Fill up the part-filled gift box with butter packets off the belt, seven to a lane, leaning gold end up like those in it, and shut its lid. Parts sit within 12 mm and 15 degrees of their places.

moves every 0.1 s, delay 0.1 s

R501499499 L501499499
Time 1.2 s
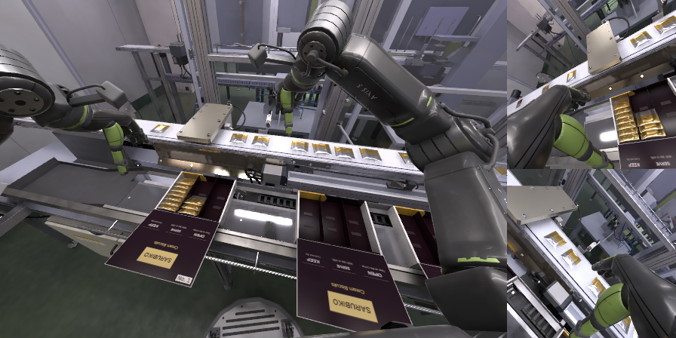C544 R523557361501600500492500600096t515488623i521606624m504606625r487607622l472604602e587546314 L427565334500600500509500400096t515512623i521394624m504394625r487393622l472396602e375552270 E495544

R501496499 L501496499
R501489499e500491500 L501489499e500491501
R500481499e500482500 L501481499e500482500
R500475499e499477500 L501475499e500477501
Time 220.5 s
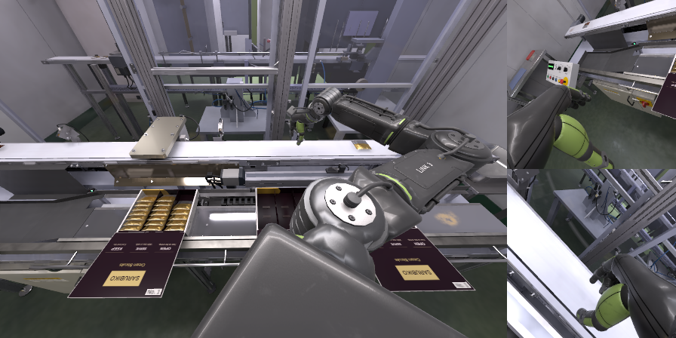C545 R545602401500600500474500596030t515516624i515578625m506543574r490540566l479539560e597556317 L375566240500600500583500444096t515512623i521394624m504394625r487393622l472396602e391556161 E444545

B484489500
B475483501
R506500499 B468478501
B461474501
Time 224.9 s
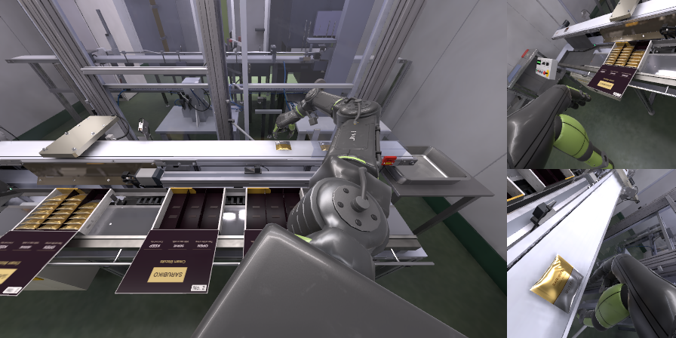C545 R537618427499598520400499501030t515516624i515578625m506543574r490540566l479539560e566554349 L375567240500600500583500444096t515512623i521394624m504394625r487393622l472396602e392556160 E444545

hold
hold
hold
R501498498
hold
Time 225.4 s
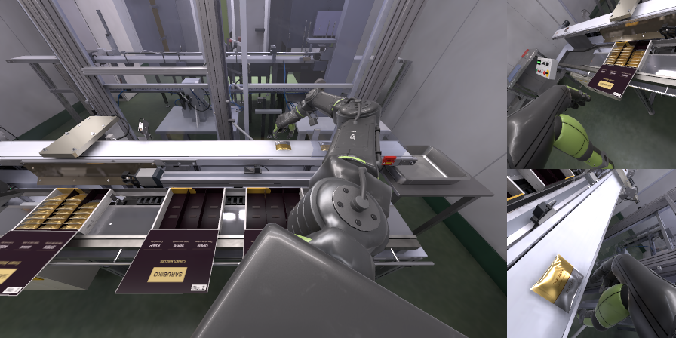C545 R537618428499598521400499501030t515516624i515578625m506543574r490540566l479539560e566554349 L375567240500600500583500444096t515512623i521394624m504394625r487393622l472396602e391556160 E444545

hold
hold
R500503499e500506500 Le499503503
R501507499
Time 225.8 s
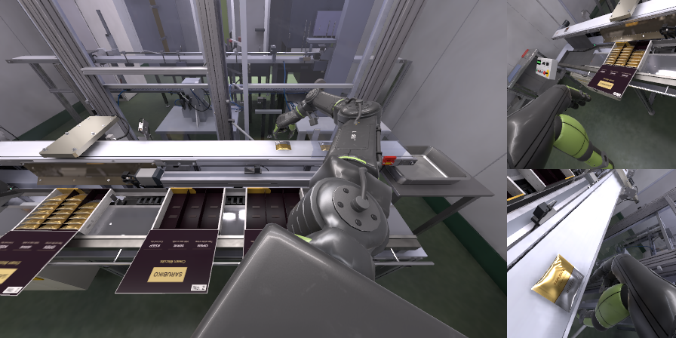C545 R537618428499598521400499501030t515516624i515578625m506543574r490540566l479539560e567554349 L375566240500600500583500444096t515512623i521394624m504394625r487393622l472396602e391556160 E444545

R501506498
R500502496
R500501492
R500499489
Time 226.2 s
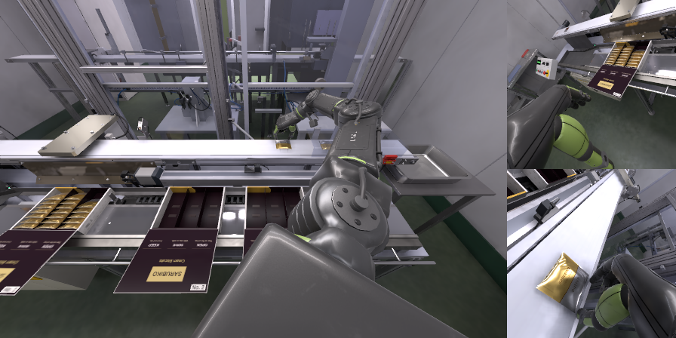C545 R538620427499598521400499501030t515516624i515578625m506543574r490540566l479539560e567554349 L375565240500600500583500444096t515512623i521394624m504394625r487393622l472396602e391555161 E444545

R501499483
R501499477
R501499474
R500499474
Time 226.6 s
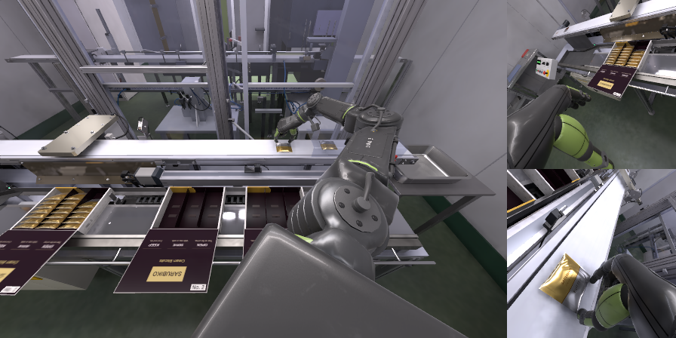C545 R538620421499598521400499501030t514516624i515578625m506543574r490540566l479539560e576556343 L375565240500600500583500444096t515512623i521394624m504394625r487393622l472396602e391555161 E444545

R500499475
R500499476500500500500
R500499482t501500500
R500499489
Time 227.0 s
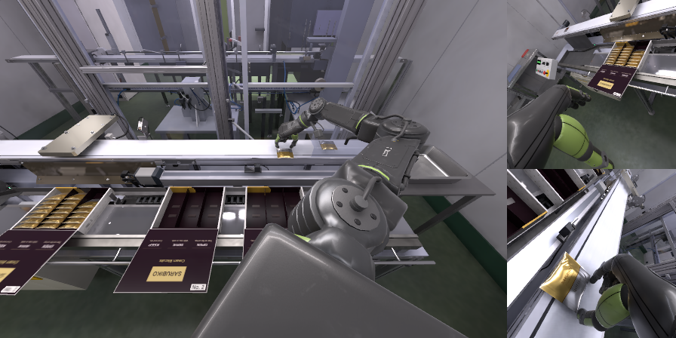C545 R537620409500598521400499501030t515516624i515578625m506543574r490540566l479539560e585558335 L375565240500600500583500444096t515512623i521394624m504394625r487393622l472396602e391555161 E444545

R499501495
R499503499
hold
hold
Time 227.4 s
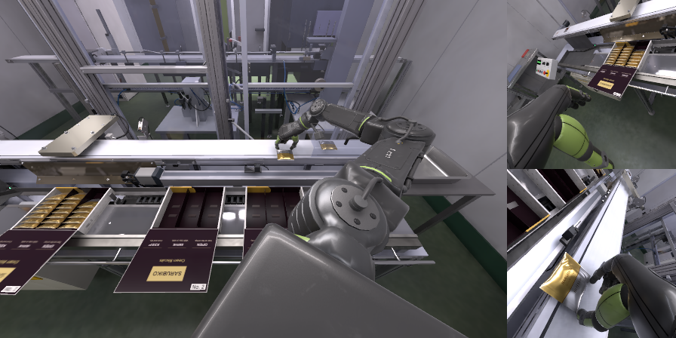C545 R537620408499598521400499501030t515515624i515577625m506543574r490540566l479539560e586558333 L376565240500600500583500444096t515512623i521394624m504394625r487393622l472396602e391555161 E444545

hold
R500498501t501488500i500514500
R500493502t501480500i500522500
R500489499i500519499
R500489493t500493500i500506500
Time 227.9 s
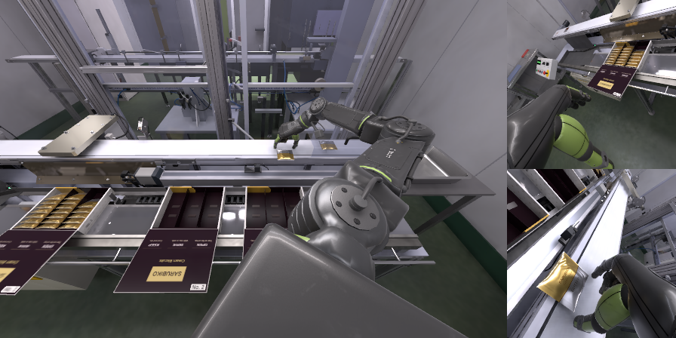C545 R537618408499598521400499501053t515501625i515595626m506543574r490540566l479539560e586558333 L376565240500600500583500444096t515512623i521394624m504394625r487393622l472396602e391555161 E444545

R500492485i500498500
R500496479t499502500
R500498476500499501500
R500499475t500501500
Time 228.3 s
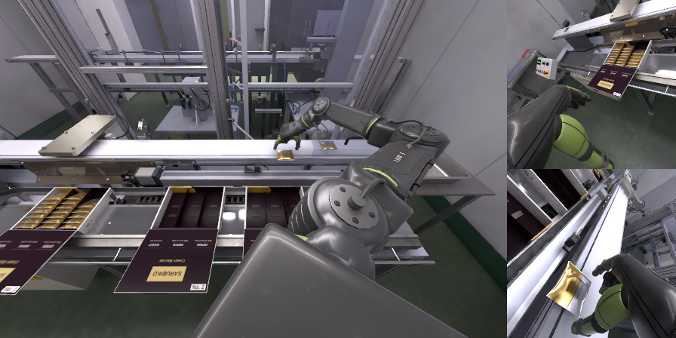C545 R537616401499598521400499501056t515498624i515595625m506543574r490540566l479539560e590558329 L375565240500600500583500444096t515512623i521394624m504394625r487393622l472396602e391555161 E444545

R500500477
R499501480500500501500e509505485
R499504486
R500507492
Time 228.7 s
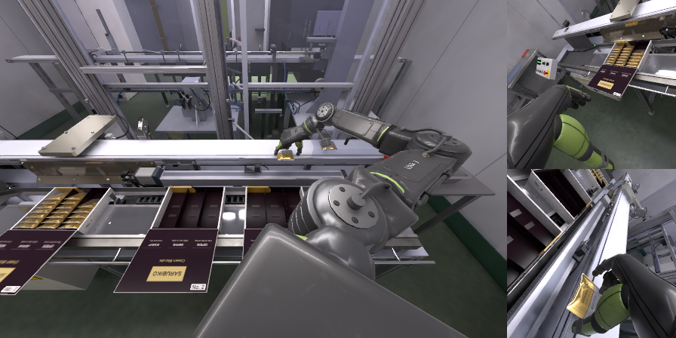C545 R537617393498598521400498501056t515499624i515595625m506543574r490540566l479539560e595559321 L375565240500600500583500444096t515512623i521394624m504394625r487393622l472396602e391555161 E444545

R500509496
R499508499
R499505499
hold
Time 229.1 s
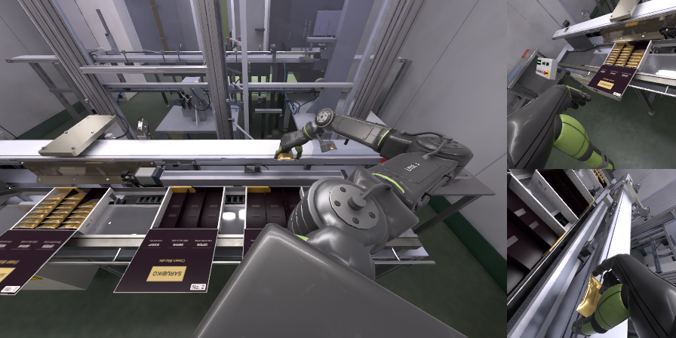C545 R537621391498598521400497501056t515499624i515595625m506543574r490540566l479539560e595560320 L375565240500600500583500444096t515512623i521394624m504394625r487393622l472396602e391555161 E444545

R500499499
Rt500505500i500494500
Rt500503500i500499500
Rt500504501i500496501m500500498r500500498l500500498
Rt500503500i500495500m500501500r499500500l501500500
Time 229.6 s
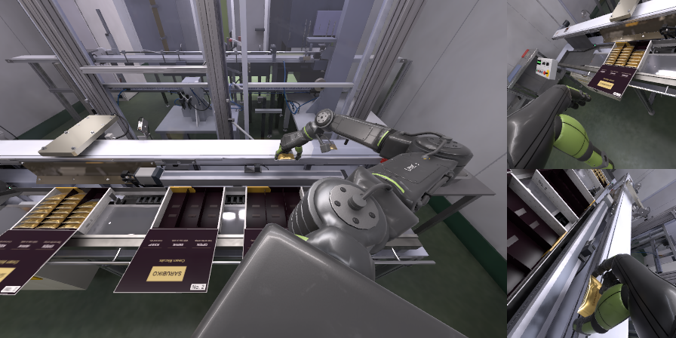C545 R537621391498598521400497501052t515501625i515592625m506543574r490540566l479539560e595560320 L375565240500600500583500444096t515512623i521394624m504394625r487393622l472396602e391555161 E444545

Ri500492500m500500501r500500501
Rt500499500i500501500m500500501r500500501
Rt500502500i500501500m500500498r500500498l500500498
R499496499m500500497r500500497
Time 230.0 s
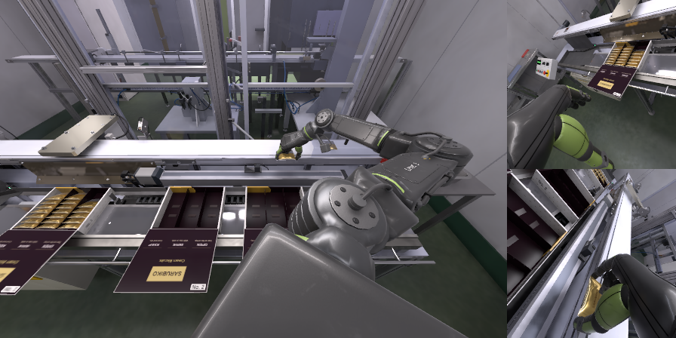C545 R537621391498598521400497501048t515503625i515588626m506544575r490540566l479539560e595560320 L375565240500600500583500444096t515512623i521394624m504394625r487393622l472396602e391555161 E444545

R499492500t500504500i500497500m500500497r500500497l500500497
R500487505m500500497r500500497l500500498
R499483510t500503500i500496500m500500497r500501498l500501498
R499483512r500501498
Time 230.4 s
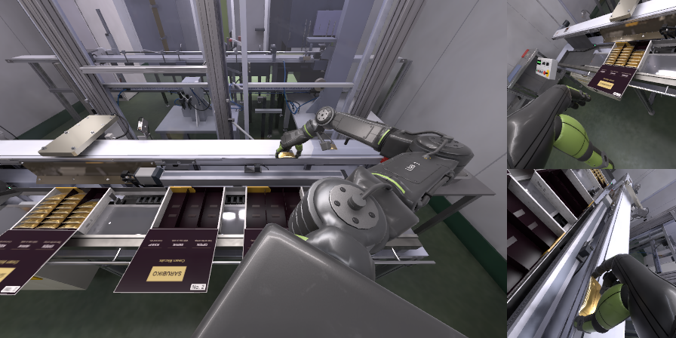C545 R537619391498598521400497500047t515505625i515589626m506544571r490540563l479539557e595560320 L375565240500600500583500444096t515512623i521394624m504394625r487393622l472396602e391555161 E444545

R499487511t500503500
R499492507t500504500m500500499
hold
Ri501497500l501500499
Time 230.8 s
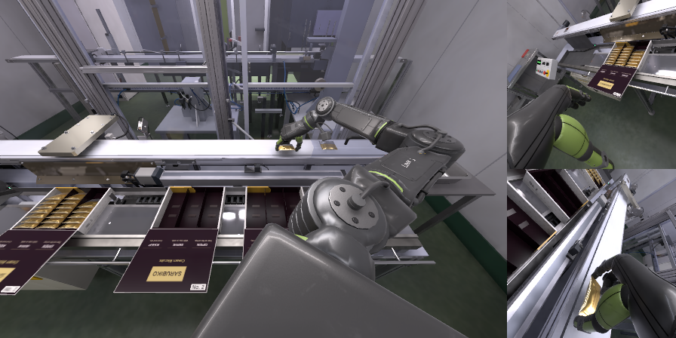C545 R537613397498598521400497500046t515505625i515588626m506544569r490541561l478540556e593559324 L376565240500600500583500444096t515512623i521394624m504394625r487393622l472396602e391555161 E444545

hold
R500497498499500500500
R499486497495500499500t500504500i500496500
R494474494490500498500
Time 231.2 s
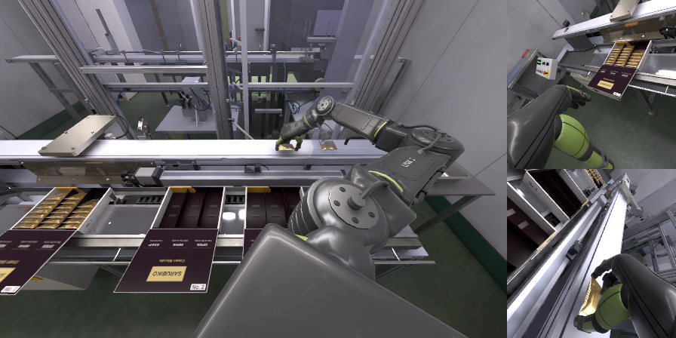C545 R537613397498598520400497501045t515506625i516588625m506544568r490541561l479540555e593559324 L375565240500600500583500444096t515512623i521394624m504394625r487393622l472396602e391555161 E444545

R476472489486500498500
R457476484484500499500
R445486482486500499500
R442496479488501499500
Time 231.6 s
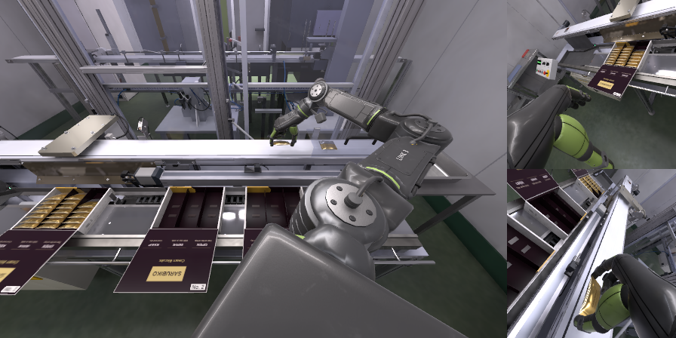C545 R528602392499600502400499501045t515506625i515588625m506544568r490541561l479540555e588555331 L375565240500600500583500444096t515512623i521394624m504394625r487393622l472396602e391555161 E444545

R445503471489503499500
R451508463489505499500
R457511457490507499500
R461514453490509499500
